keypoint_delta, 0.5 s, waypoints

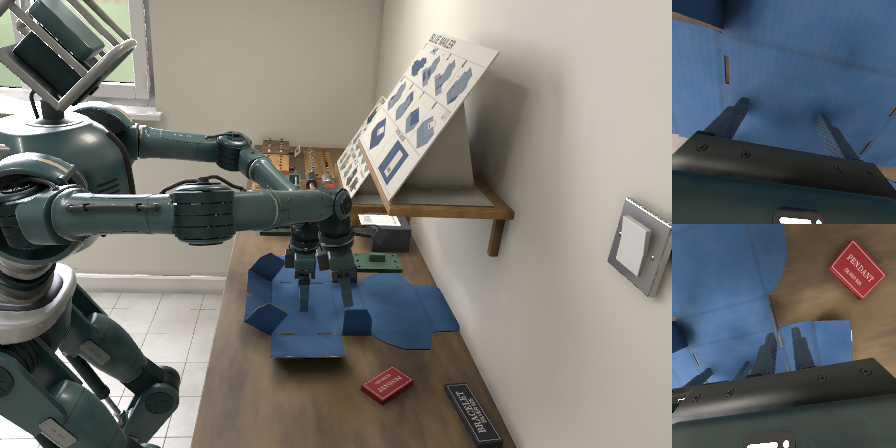R 60 577 959, 21 98 2, 10 0 -100, 22. L -35 672 1117, 0 100 0, 8 0 -100, 94. Base. Camera 1487, 3 40 92, 100 -7 0

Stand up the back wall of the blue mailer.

R524525514520494504520494504 L500514499499501497498499506 B500500500
